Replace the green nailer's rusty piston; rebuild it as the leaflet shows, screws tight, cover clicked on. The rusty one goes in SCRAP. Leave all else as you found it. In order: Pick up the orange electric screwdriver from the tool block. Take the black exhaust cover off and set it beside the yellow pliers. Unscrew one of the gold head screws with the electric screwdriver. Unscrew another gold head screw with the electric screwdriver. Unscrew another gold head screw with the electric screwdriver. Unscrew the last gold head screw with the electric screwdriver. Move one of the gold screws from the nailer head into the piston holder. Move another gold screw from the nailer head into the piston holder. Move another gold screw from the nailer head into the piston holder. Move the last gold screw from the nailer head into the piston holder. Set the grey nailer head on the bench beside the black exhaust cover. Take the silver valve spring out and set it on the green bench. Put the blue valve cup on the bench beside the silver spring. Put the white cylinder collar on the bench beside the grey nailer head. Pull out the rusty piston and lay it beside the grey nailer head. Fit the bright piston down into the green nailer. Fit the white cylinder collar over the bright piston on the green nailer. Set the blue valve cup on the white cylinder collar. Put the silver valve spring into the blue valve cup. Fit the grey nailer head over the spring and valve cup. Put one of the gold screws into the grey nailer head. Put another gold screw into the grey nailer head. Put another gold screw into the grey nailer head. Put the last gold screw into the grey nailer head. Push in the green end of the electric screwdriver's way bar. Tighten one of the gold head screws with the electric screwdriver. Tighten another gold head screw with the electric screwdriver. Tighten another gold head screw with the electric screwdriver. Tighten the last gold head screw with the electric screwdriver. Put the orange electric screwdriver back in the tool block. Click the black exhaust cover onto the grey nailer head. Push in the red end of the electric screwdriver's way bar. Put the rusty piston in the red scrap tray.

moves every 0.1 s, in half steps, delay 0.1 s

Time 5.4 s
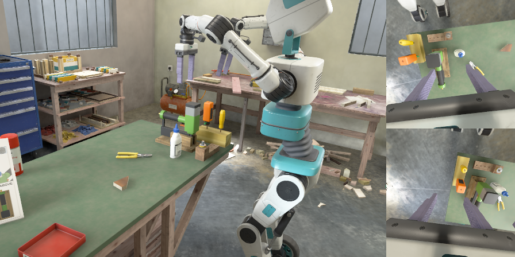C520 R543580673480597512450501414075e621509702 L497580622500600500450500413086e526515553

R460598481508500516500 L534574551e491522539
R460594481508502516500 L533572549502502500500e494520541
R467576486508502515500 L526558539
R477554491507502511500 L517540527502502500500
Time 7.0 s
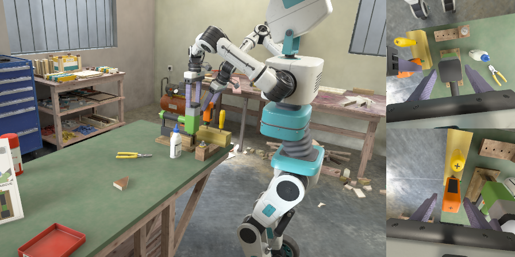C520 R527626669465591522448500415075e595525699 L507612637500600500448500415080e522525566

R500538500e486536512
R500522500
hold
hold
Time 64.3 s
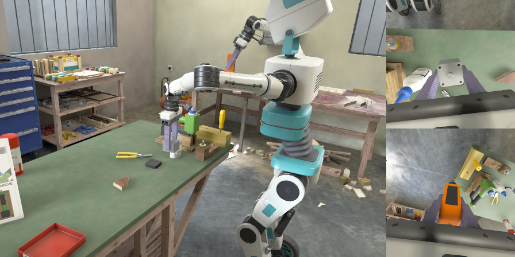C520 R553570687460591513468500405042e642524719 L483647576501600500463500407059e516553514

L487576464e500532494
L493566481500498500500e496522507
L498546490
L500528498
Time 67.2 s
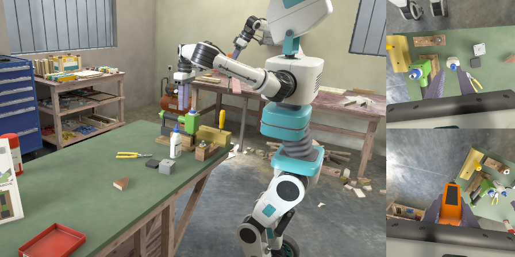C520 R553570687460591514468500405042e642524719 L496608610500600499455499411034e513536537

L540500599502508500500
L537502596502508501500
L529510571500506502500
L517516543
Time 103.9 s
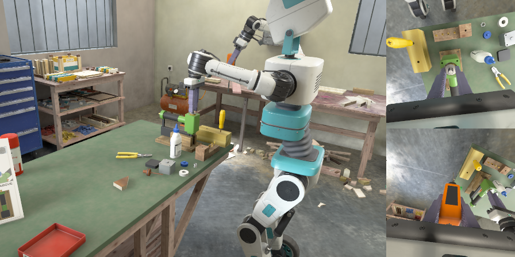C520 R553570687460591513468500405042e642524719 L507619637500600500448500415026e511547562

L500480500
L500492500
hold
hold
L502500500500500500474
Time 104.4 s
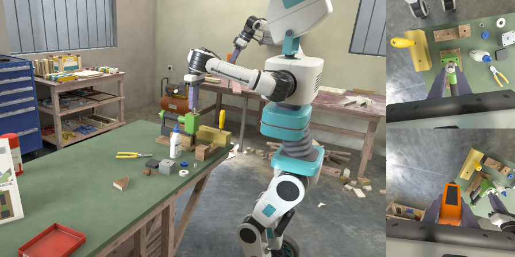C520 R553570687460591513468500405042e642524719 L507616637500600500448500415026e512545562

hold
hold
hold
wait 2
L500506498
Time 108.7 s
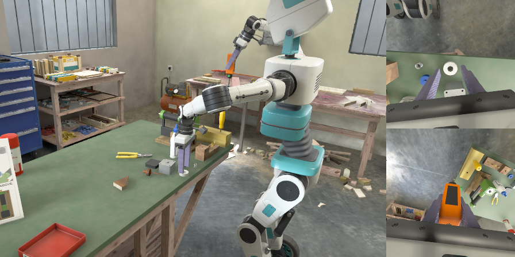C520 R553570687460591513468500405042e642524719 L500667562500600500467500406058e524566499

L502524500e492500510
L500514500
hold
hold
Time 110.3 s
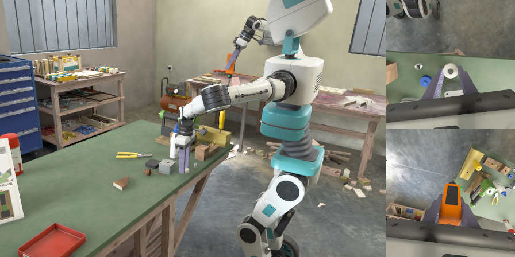C520 R553570687460591513468500405042e642524719 L500665563500600500467500406040e523565500

L507424558500504500500
L509432574500506498500
L508434580500508498500
L508434580500508500500e469468564
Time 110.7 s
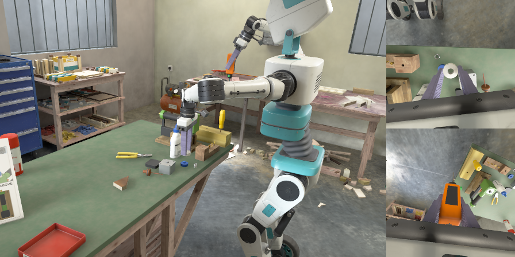C520 R553570687460591514468500405042e642524719 L501649577500600500463500407040e519561505

L510434580500506500500e473462565
L508434580500506500500
L508434580500506500500
L508434580502506500500
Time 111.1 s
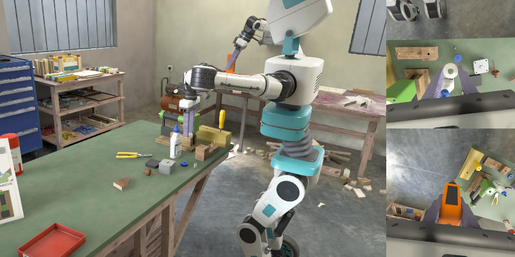C520 R553570687460591514468500405042e642524718 L503634595500600499458499409040e513554520

L508432580502506500500
L510434580500506500500
L509444584500508500500
L509456591500508502500
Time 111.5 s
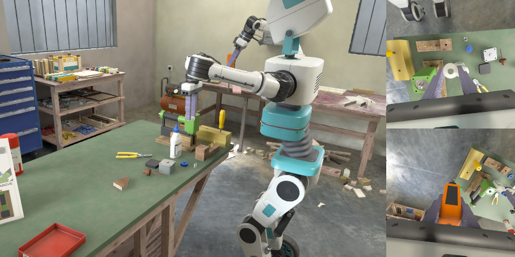C520 R553570687460591514468500405042e642524718 L505619613500600499454500411040e510547536

L510474596502508501500
L510490595502508500500e509494591
L508506570e509500568
L505514542502504501500e506504540
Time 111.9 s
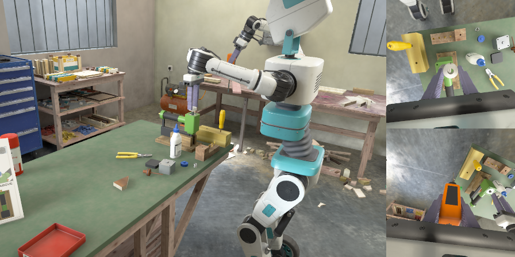C520 R553570687460591514468500405042e642524718 L507615634501600499449500414040e511544557

L500512516
hold
L500500498
hold
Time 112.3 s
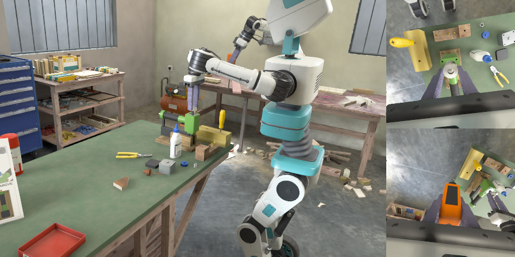C520 R553570687460591513468500405042e642524719 L507616637500600500448500415040e512545562

hold
L500510500
L500520500
L502526500
L502524500
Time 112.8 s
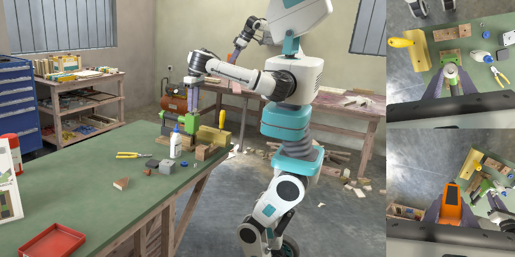C520 R553570687460591513468500405042e642524719 L507619637500600500448500415040e512546562

hold
L500504500
L500500500
hold
hold
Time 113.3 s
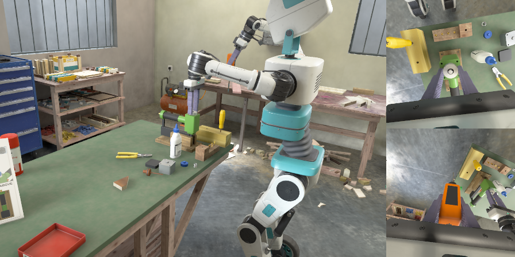C520 R553570687460591513468500405042e642524719 L507622637500600500448500415040e511548562

L500500500
L498502500
L498506500
L500510500
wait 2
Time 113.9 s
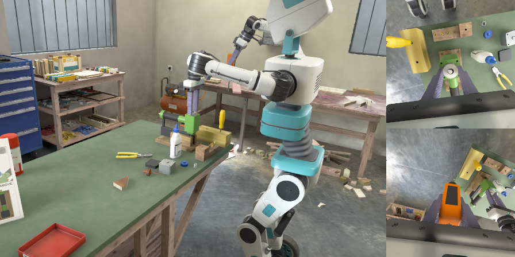C520 R553570687460591513468500405042e642524719 L507622637499600500448500415040e511548562

hold
L502502500
L502498500
L502502500
L502506500
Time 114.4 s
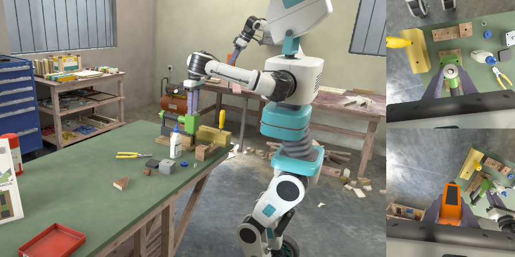C520 R553570687460591513468500405042e642524719 L507622637500600500448500415040e511548562

L500506500
hold
hold
L500502500500500500517
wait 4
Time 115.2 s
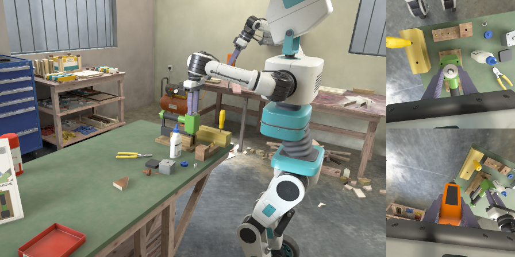C520 R553570687460591513468500405042e642524719 L507623637500600500448500415040e511548563

hold
hold
hold
L500496500
L500480500
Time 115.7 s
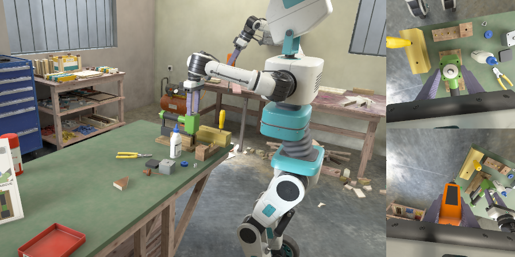C520 R553570687460591513468500405042e642524719 L507624637500600500448500415057e511549563

L499464494500500500494
L496456470
L493458440
L487474417
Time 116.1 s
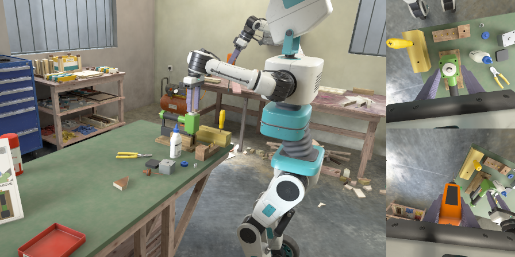C520 R553570687460591513468500405042e642524719 L506616633500600500448500415057e511545555

L486496405
L486520406e500506409
L488538412
L489560426
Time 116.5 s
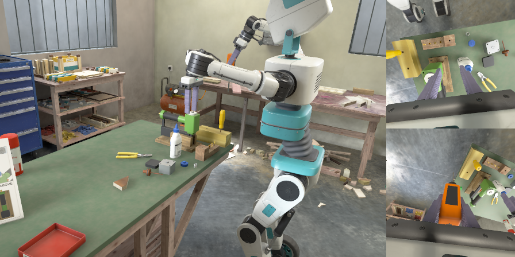C520 R553570687460591513468500405042e642524719 L504616615500600501448501415051e510545540

L492578438
L492586446
L493588448
L493588450e506530467
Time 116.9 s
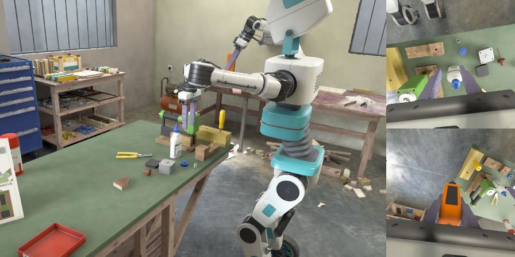C520 R553570687460591513468500405042e642524719 L502631601500600500448500415051e511553527

L493588450e508528467
L491584451
L494582452
L495566466
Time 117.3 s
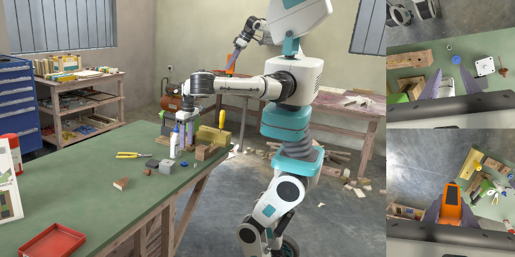C520 R553570687460591513468500405042e642524718 L501651589500600500448500415051e513560519

L497548482
L499524494
L500508498
hold
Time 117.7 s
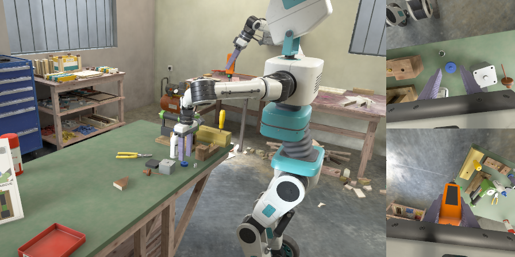C520 R553570687460591513468500405042e642524718 L500662585500600500448500415051e514565517

hold
L500514500
L500532500
L500538500
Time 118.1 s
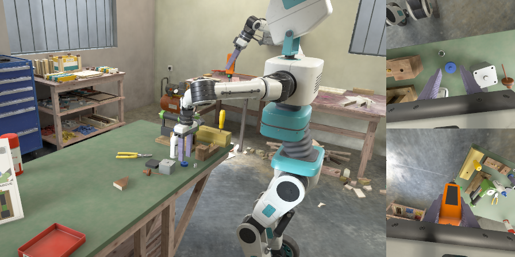C520 R553570687460591513468500405042e642524718 L500663584500600500448500415051e513566517

L500534500
L498520500
hold
L500500500
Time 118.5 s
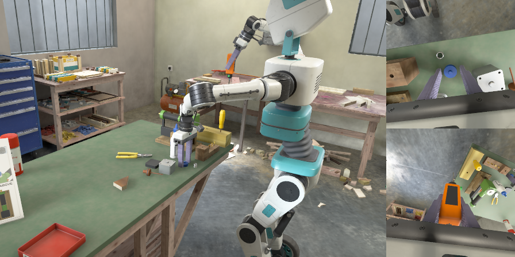C520 R553570687460591513468500405042e642524718 L500670584500600500448500415051e513569519

L500500500500500500496
hold
hold
L500500500500500500496
hold
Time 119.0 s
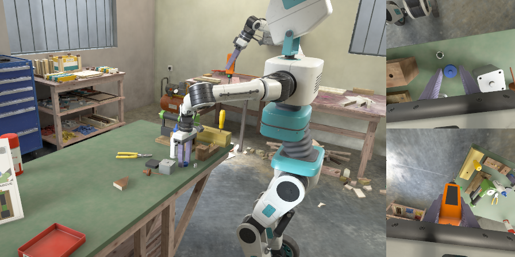C520 R553570687460591513468500405042e642524718 L500671585500600500448500415047e513569519

L502500500500500500496
hold
L500498500500500500496
hold
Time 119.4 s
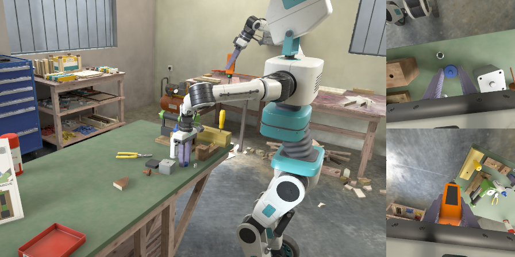C520 R553570687460591513468500405042e642524718 L500671585500600500448500415039e513569519

L500500500500498500496
L500500500
L500500500500500500496
L500500500500500500505
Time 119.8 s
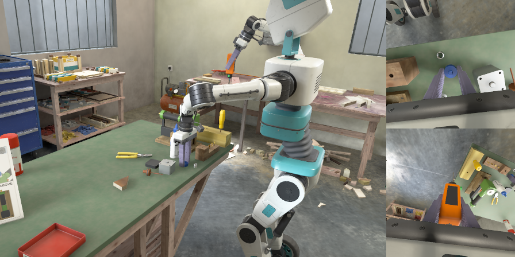C520 R553570687460591513468500405042e642524718 L500671585500600500448500414035e513569519

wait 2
L500484500
L500466502
L502442514
L505424528e496466507
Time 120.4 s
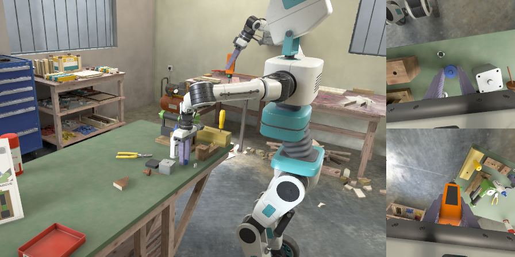C520 R553570687460591513468500405042e642524718 L500667585500600500448500414035e513567518

L508414546e492458525
L509416558
L510420562
L510418562
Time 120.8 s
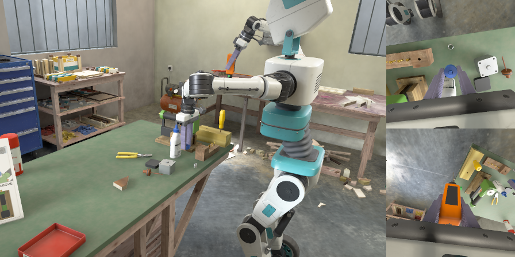C520 R553570687460591513468500405042e642524718 L501649594500600500448500414035e511560523

L510418562
L510418563
L510420563
L510420562
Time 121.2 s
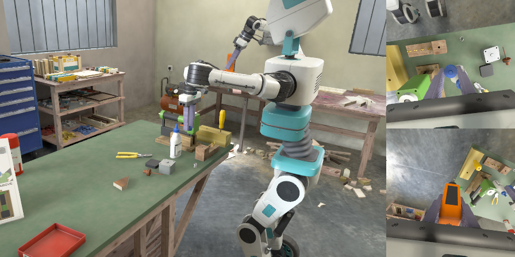C520 R553570687460591514468500405042e642524718 L503629610500600500448500414035e510550537

L510422563e505458559
L510432570
L510464580
L513500583
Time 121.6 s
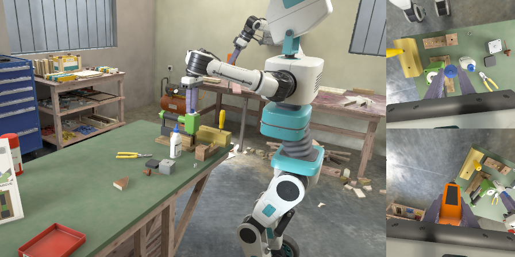C520 R553570687460591514468500405042e642523719 L505614623500600500448500414035e510544548

L510520563
L506526538
L502516516502500501500
L501506504
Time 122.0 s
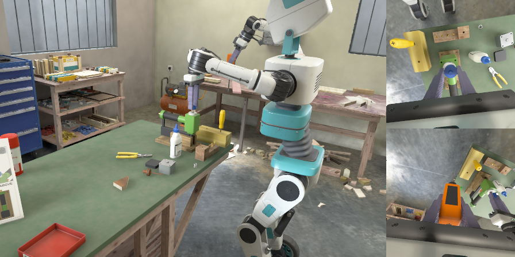C520 R553570687460591513468500405042e642524719 L507617637500600499448500414035e512546563

hold
hold
L500506500
L500512500
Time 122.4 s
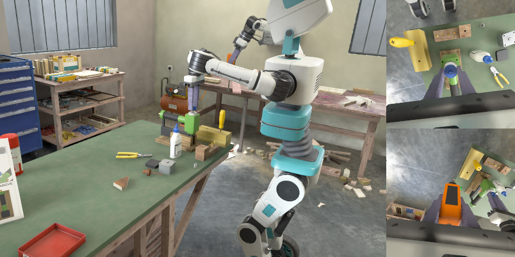C520 R553570687460591513468500405042e642524719 L507617637500600500448500414035e512546562

L500518498
L500518498
L500512500
hold
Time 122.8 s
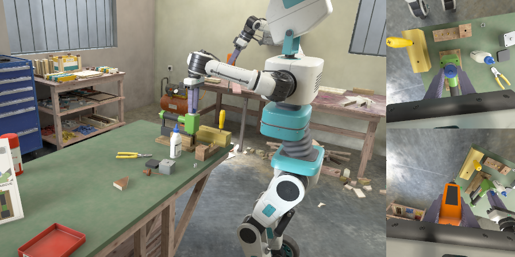C520 R553570687460591513468500405042e642524719 L507620637500600500448500414035e511548562

hold
L502502500500500500517
hold
hold
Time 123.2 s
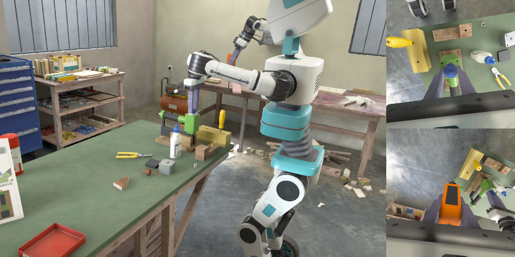C520 R553570687460591513468500405042e642524719 L507621637500600500448500414037e511548562

hold
L500486500
L500464500
L500450484500500500496
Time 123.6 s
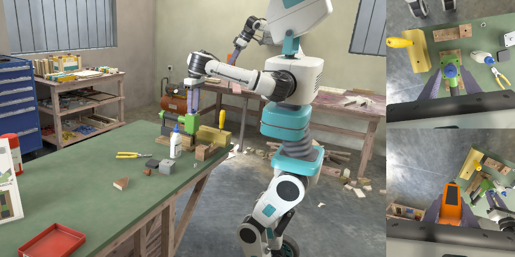C520 R553570687460591513468500405042e642524719 L507619637500600500448500414052e511548562

L504450451
L507466422e495478423
L508486401e496486404
L509510397e499500401
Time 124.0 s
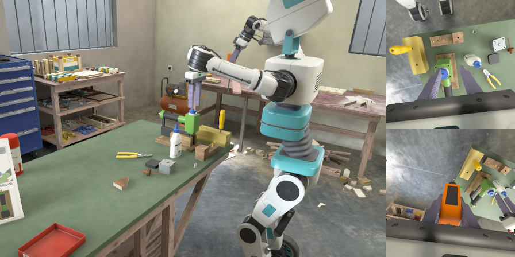C520 R553570687460591513468500405042e642524719 L508610625500600501448500414048e511543552

L510534402498500499496
L507558416
L505580433500500498496
L504592443
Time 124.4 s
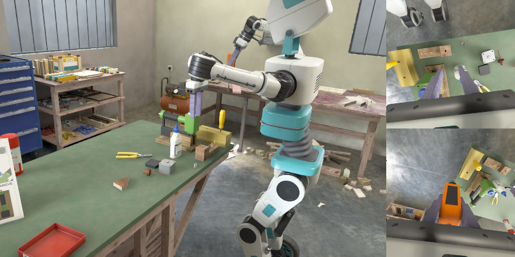C520 R553570687460591513468500405042e642524719 L510620605500600500448500414040e511546531

L505594447498500500496
L506594449
L506594449e509536461
L506592449e510534466
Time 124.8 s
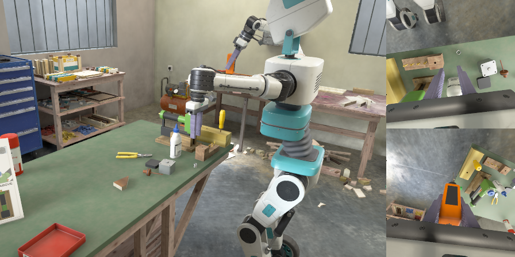C520 R553570687460591513468500405042e642524719 L511641593500600500448500414036e512556521

L506592449e511536468
L504582458e508532475
L503564470500500500497
L500540485500500500497
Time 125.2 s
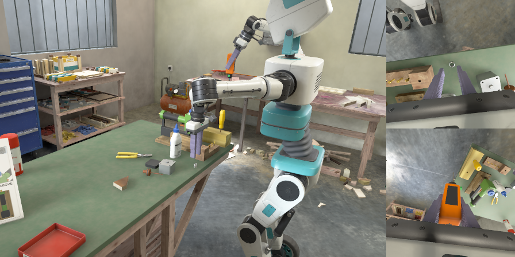C520 R553570687460591513468500405042e642524719 L513661583500600500448500414036e515565514

L499516496500500500497
L500502500500500500497
hold
hold
hold
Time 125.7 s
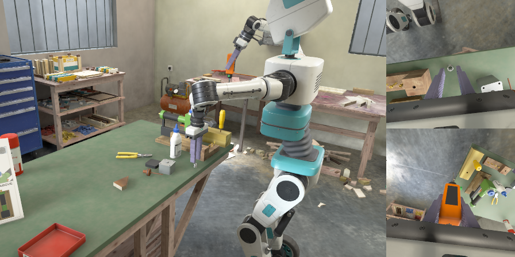C520 R553570687460591513468500405042e642524719 L513663582500600500448500414033e515565514

hold
L500512500
L500526500
L502534500
L500530500
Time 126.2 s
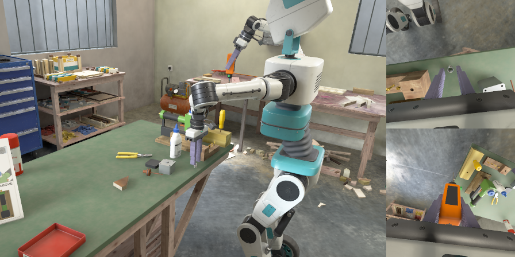C520 R553570687460591513468500405042e642524719 L513668582500600500448500414033e514568515

L500518500
hold
hold
L500500500500500502496
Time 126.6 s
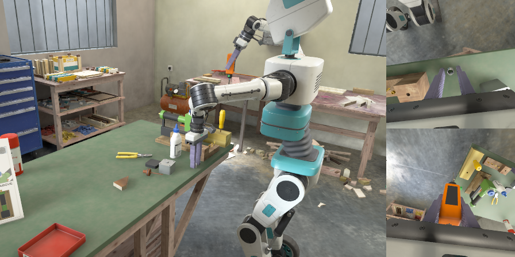C520 R553570687460591513468500405042e642524719 L513670582500600500448500414033e514569516

hold
hold
hold
L502500500500500500496
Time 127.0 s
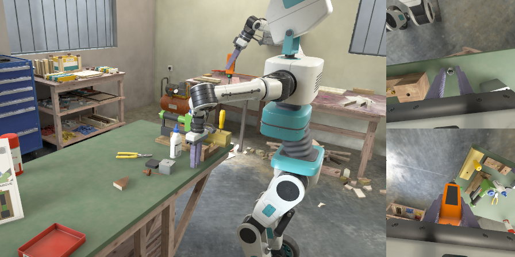C520 R553570687460591513468500405042e642524719 L513670582499600500448499414029e514569516

hold
L500500498500500500496
hold
L500500500500500500496
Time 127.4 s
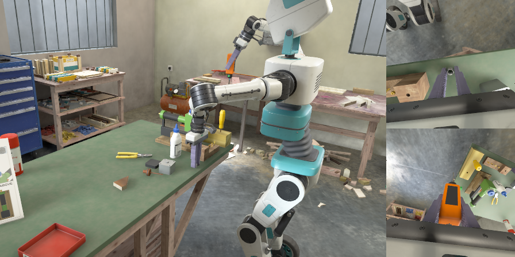C520 R553570687460591513468500405042e642524719 L513670582499600500448499414022e514569516

hold
L500500500500500500496
hold
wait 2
L500484500
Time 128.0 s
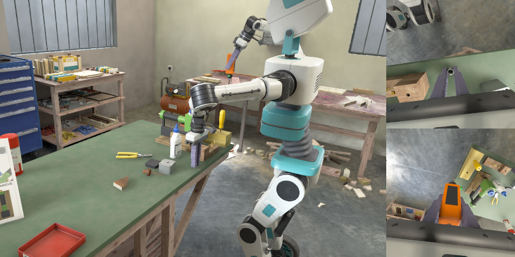C520 R553570687460591513468500405042e642524719 L513670582499600500448499414017e514569516

L500466502
L500440515
L496418532
L496410549e488458532
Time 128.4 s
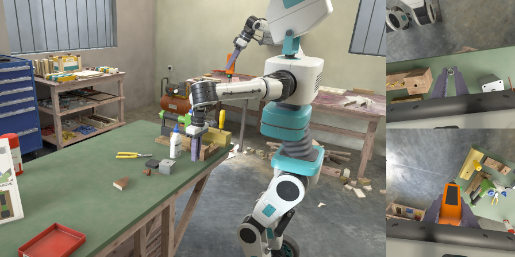C520 R553570687460591513468500405042e642524719 L512660585499600500448500414017e515566514

L494414559
L494414564
L496414565
L494414566
